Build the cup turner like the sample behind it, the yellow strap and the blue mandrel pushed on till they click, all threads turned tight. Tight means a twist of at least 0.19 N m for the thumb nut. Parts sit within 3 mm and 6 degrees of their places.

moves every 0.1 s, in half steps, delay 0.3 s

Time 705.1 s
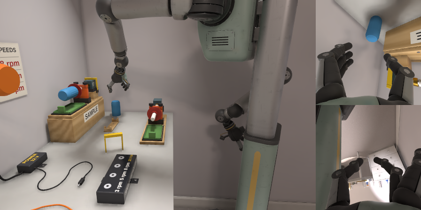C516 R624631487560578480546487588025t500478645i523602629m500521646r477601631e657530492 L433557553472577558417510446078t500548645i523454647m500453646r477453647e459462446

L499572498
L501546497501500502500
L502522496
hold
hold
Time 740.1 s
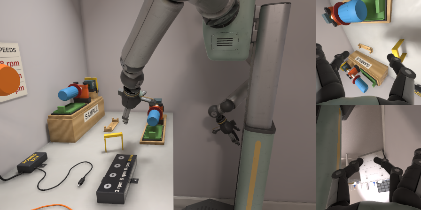C516 R621631513563578491530487594025t500478645i523602629m500521646r477601631e652530524 L470561445486573567460558429095t500557645i523397629m500444647r477397629e512465342

L471496485476538528500
L470496483476540526500
L470498483474542522500
L470500483474542522500
L472502483476542522500
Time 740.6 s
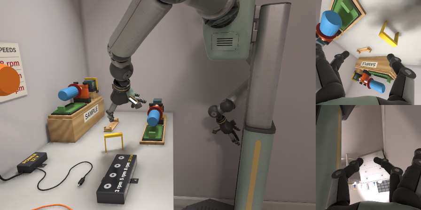C516 R621631513563578491530487594025t500478645i523602629m500521646r477601631e652530524 L461561440487583554424527441095t500557645i523397629m500444647r477397629e508466344

L475508484478540521500
L481536490483528517500
L492562495491516510500e472516521
L499562498495508504500
L500542500
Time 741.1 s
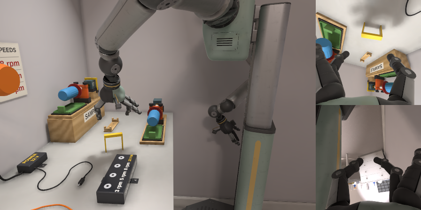C516 R621631513563578491530487595025t500478645i523602629m500521646r477601631e652530524 L454567435488591540404500471095t500557645i523397629m500444647r477397629e501469349

L504524500
hold
hold
hold
hold
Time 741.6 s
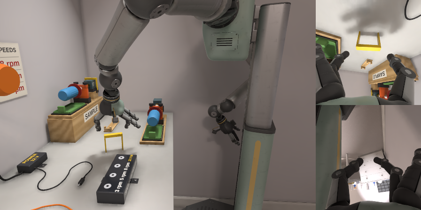C516 R621631513563578491530487595025t500478645i523602629m500521646r477601631e652530524 L453575434488591539404499473095t500557645i523397629m500444647r477397629e497471351

hold
hold
L503496503
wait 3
L498512507
L496530512502500499500t500494500i500502502m500509500r500502502
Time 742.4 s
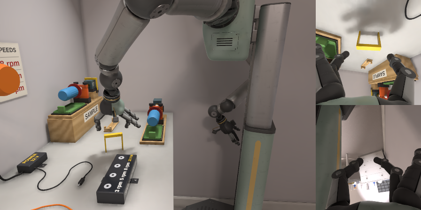C516 R621631513563578491530487594025t500478645i523602629m500521646r477601631e652530524 L453575435487591539404499473095t500557645i523397629m500444647r477397629e497471351

L497542514t500499500i500501500m500500499r500501500
L497548514t500496500i500501500m500505500r500501501
L500544511t500501500i500499499m500497500r500499499
L501536508
L502520506
hold
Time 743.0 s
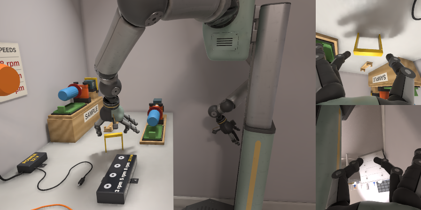C516 R621631513563578491530487594025t500478645i523602629m500521646r477601631e652530524 L452585437488591540404499473088t500554645i523399630m500448647r477398630e493476356

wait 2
Lt500496500m500502500
Lt500494500m500504500
hold
Lt500497500m500504500
Lm500504500
